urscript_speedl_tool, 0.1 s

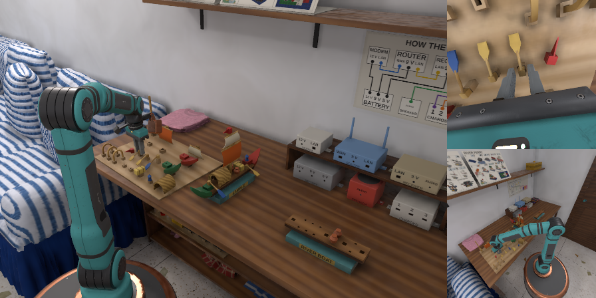R -386 793 1435, 3 100 4, -73 0 69, 24. Base. Camera 1609, 0 48 88, 100 1 0

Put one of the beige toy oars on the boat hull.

speedl(in_tool([0.000, 0.000, 0.000, 0.00, 0.00, 0.00]), a=5)
rq_move(255)
set_base([0.000, 0.000, 0.00])
